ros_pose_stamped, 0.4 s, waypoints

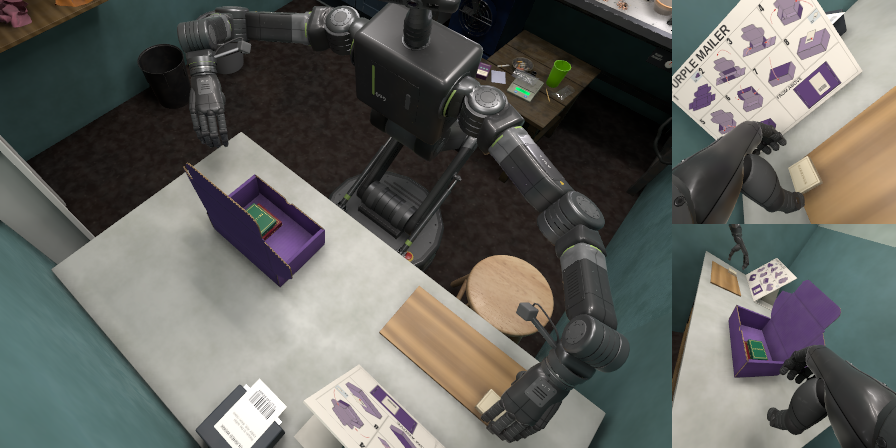R 505 -219 1013, 15 20 -97, 59 77 25, 51, tips 14 14 124, 21 80 125, 4 80 125, -12 81 122, -27 83 109. L 554 624 947, 0 0 -100, -100 9 0, 73, tips 15 -3 125, 21 -91 126, 4 -91 126, -13 -92 122, -28 -93 108. Base. Camera 865 449 1804, -39 -32 -86, -67 74 2
right_pose: {position: {x: 0.5049, y: -0.2191, z: 1.0129}, orientation: {x: 0.317, y: 0.940, z: 0.120, w: 0.041}}
right_gripper: {position: 0.0512}
right_thumb: {thumb_x: 0.0145, thumb_y: 0.0137, thumb_z: 0.1242}
right_index: {index_x: 0.0212, index_y: 0.0799, index_z: 0.1254}
right_middle: {middle_x: 0.0036, middle_y: 0.0799, middle_z: 0.1251}
right_ring: {ring_x: -0.0123, ring_y: 0.0806, ring_z: 0.1216}
right_little: {little_x: -0.0272, little_y: 0.0826, little_z: 0.1088}
left_pose: {position: {x: 0.5538, y: 0.6236, z: 0.9468}, orientation: {x: -0.676, y: 0.737, z: 0.000, w: 0.001}}
left_gripper: {position: 0.0732}
left_thumb: {thumb_x: 0.0147, thumb_y: -0.0029, thumb_z: 0.1245}
left_index: {index_x: 0.0212, index_y: -0.0910, index_z: 0.1255}
left_middle: {middle_x: 0.0038, middle_y: -0.0911, middle_z: 0.1257}
left_ring: {ring_x: -0.0127, ring_y: -0.0917, ring_z: 0.1216}
left_little: {little_x: -0.0278, little_y: -0.0929, little_z: 0.1079}
base: {forward: 0.0000, left: 0.0000, turn_left: 0.000}

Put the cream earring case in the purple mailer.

right_gripper: {position: 0.0516}
right_thumb: {thumb_x: 0.0146, thumb_y: 0.0134, thumb_z: 0.1242}
right_index: {index_x: 0.0212, index_y: 0.0802, index_z: 0.1254}
right_middle: {middle_x: 0.0036, middle_y: 0.0800, middle_z: 0.1251}
right_ring: {ring_x: -0.0122, ring_y: 0.0801, ring_z: 0.1217}
right_little: {little_x: -0.0272, little_y: 0.0828, little_z: 0.1088}
left_pose: {position: {x: 0.5526, y: 0.6202, z: 0.8876}, orientation: {x: -0.676, y: 0.737, z: 0.000, w: 0.000}}
left_gripper: {position: 0.0735}
left_thumb: {thumb_x: 0.0148, thumb_y: -0.0026, thumb_z: 0.1245}
left_index: {index_x: 0.0212, index_y: -0.0904, index_z: 0.1255}
left_middle: {middle_x: 0.0038, middle_y: -0.0905, middle_z: 0.1257}
left_ring: {ring_x: -0.0126, ring_y: -0.0911, ring_z: 0.1216}
left_little: {little_x: -0.0278, little_y: -0.0931, little_z: 0.1081}
